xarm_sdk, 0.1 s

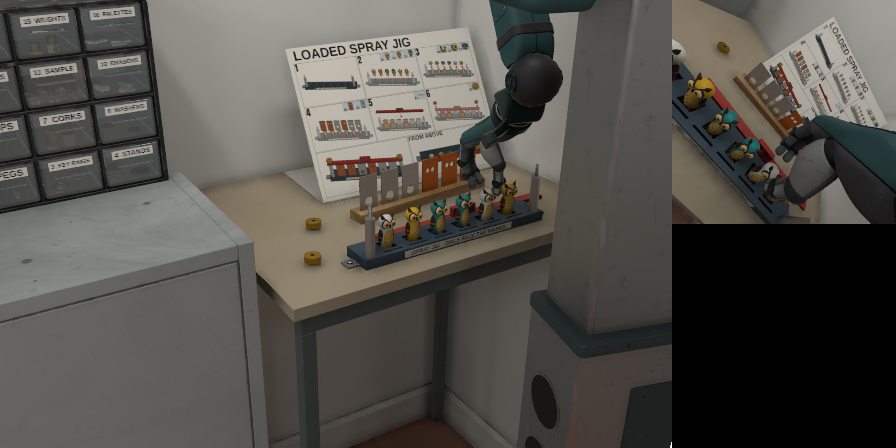R 355 14 85, 8 -20 -98, 95 31 2, 36, tips 15 21 124, 24 72 125, 7 72 126. Base. Camera -722 516 551, 89 -20 -42, -23 -97 -2
arm.set_servo_cartesian([355.4, 13.5, 84.6, 179.0, 12.5, 107.6])
arm.set_gripper_position(317)
arm.move_thumb(15.1, 21.3, 124.2)
arm.move_index(23.8, 71.9, 125.3)
arm.move_middle(6.6, 72.4, 125.6)
base.move(0.0, 0.0, 0.0)

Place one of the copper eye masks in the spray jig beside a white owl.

arm.set_servo_cartesian([375.9, 18.5, 98.5, 182.5, 11.6, 108.8])
arm.set_gripper_position(315)
arm.move_thumb(15.3, 21.4, 124.3)
arm.move_index(23.8, 72.0, 125.3)
arm.move_middle(6.7, 72.3, 125.7)
